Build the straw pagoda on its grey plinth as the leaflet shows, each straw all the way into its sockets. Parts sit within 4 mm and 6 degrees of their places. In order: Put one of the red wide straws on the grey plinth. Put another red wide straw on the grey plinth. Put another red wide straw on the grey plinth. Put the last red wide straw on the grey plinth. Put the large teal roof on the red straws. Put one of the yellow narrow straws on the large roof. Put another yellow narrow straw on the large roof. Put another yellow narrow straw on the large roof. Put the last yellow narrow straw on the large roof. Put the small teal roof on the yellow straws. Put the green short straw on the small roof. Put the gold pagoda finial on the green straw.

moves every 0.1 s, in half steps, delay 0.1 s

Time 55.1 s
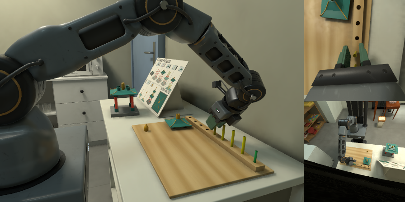C516 R558566408472580553588500547017e505482356

hold
hold
hold
R500492498
R500476500
R498464502
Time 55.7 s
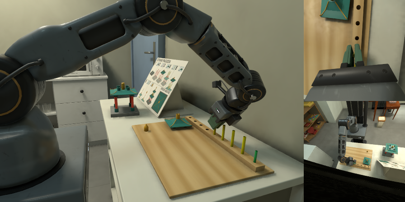C516 R558565408472580553588500547007e504480356

R491462507
R475460519
R448448543
R422440566
R409442578
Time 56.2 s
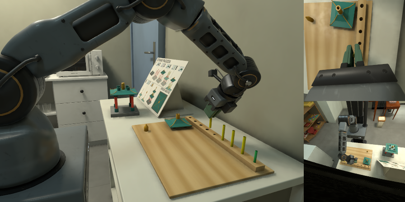C516 R550553414472580553588500547007e496469359

R402448582
R400450583
R398452585
R400456585
R397460587
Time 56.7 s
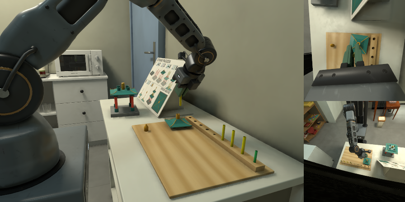C516 R525540436472580553588500547007e479458365

R397462587
R398462585
R398464585
R397468587
R397470587
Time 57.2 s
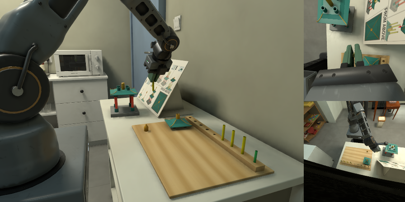C516 R498530458472580553588500547007e466454371

R395472589
R395476587
R395484587
R395496589
R407508578
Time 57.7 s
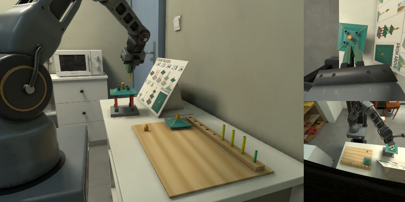C516 R470524482471580553588500547007e456458382

R438522552
R470526526
R490526511
R497522504
R500514500
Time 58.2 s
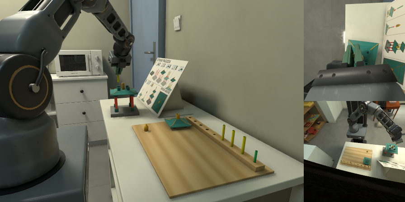C516 R458530492471580553588500547007e453463388

R500510500
hold
hold
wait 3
R502502498
R501506496
